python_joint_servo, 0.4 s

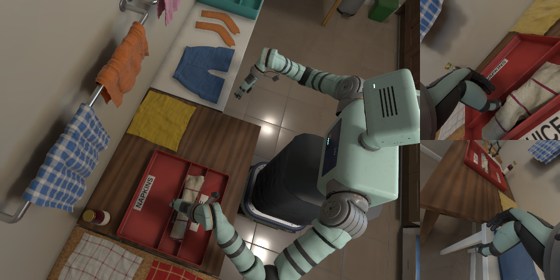R joints 30 42 -1 116 102 -110 17, 469 -231 88, 0 0 -100, 58 82 0, 43, tips 13 11 104, 18 67 105, 4 68 105. L joints 34 59 -11 106 70 -88 56, 564 347 94, 8 0 -100, -100 -1 -8, 21, tips 13 -22 104, 18 -56 105, 4 -57 105. Torso joints 202. Base. Camera 501 429 1024, 4 -38 -92, -95 -31 8
right.servo_j([0.525, 0.739, -0.024, 2.032, 1.782, -1.921, 0.299])
right.gripper.move(0.043)
right.move_thumb(0.013, 0.011, 0.104)
right.move_index(0.018, 0.067, 0.105)
right.move_middle(0.004, 0.068, 0.105)
left.servo_j([0.587, 1.024, -0.193, 1.857, 1.225, -1.531, 0.985])
left.gripper.move(0.021)
left.move_thumb(0.013, -0.022, 0.104)
left.move_index(0.018, -0.056, 0.105)
left.move_middle(0.004, -0.057, 0.105)
torso.move(0.202)
base.move(0.000, 0.000, 0.000)

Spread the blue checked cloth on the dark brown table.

right.move_thumb(0.013, 0.012, 0.104)
left.servo_j([0.586, 1.027, -0.186, 1.858, 1.229, -1.522, 0.977])
left.move_thumb(0.013, -0.023, 0.104)
left.move_index(0.018, -0.057, 0.105)
left.move_middle(0.003, -0.056, 0.105)
